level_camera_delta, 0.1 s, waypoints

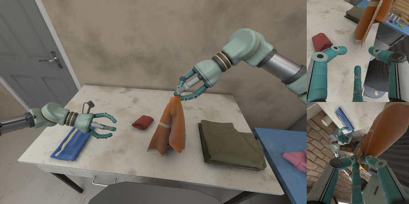R 91 291 363, -73 67 -12, 33 19 -93, 1, tips 0 -5 146, 4 11 147, -8 -1 146. L -190 491 362, 88 47 6, 40 -68 -61, 56, tips 0 36 147, 31 -18 146, -31 -18 146. Base. Head 6 42. Camera 1490, 0 67 74, 100 0 0

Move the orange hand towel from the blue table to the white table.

R500500500500500500535t500526482i471474471m534487471 L513501497501502491501t500501500i501499500m499500500 B500500501
